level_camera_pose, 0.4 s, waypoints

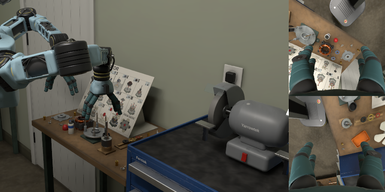R -144 502 1266, 0 100 0, 88 0 48, 112, tips 19 -66 131, 19 66 131, -19 66 131, -19 -66 131. L -358 504 1537, 0 100 0, -96 0 29, 112, tips 19 66 131, 19 -66 131, -19 -66 131, -19 66 131. Base. Camera 705, 1 32 95, 100 -3 0
R464625567500600500588500548112t500500500i500500500m500500500r500500500 L410626634500600500404500529112t500500500i500500500m500500500r500500500 B500500500

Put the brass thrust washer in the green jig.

L410626635 B511491520
